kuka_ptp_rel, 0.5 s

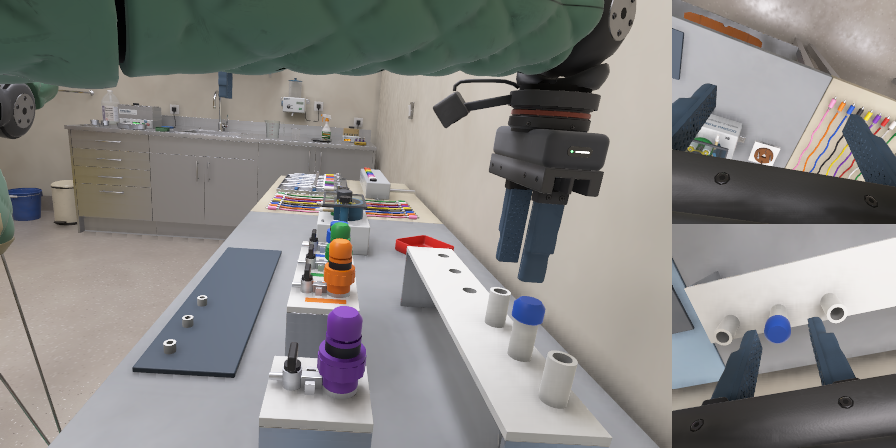R joints 101 47 -94 72 -84 96 -148, 933 -441 213, 0 0 -100, 13 99 0, 41. L joints -8 118 27 121 -58 89 -140, 557 416 365, 0 0 -100, 0 100 0, 110. Torso joints 572. Base. Camera 701 -783 335, 15 95 -26, 99 -13 7

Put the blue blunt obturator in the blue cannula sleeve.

R: PTP_REL {A1 -0.21, A2 -0.33, A3 0.02, A4 -1.65, A5 -0.10, A6 0.05, A7 -0.85}
